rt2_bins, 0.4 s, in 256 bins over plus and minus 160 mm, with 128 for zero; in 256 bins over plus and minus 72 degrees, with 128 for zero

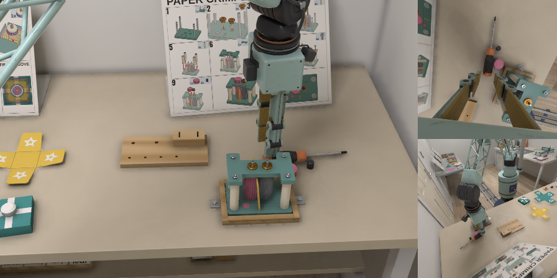R 639 -683 78, 0 0 -100, -99 -15 0, 43. Base. Camera -322 -510 869, 77 -3 -63, -5 -100 0

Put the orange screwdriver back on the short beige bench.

0 128 128 113 128 128 128 192 128 128 128
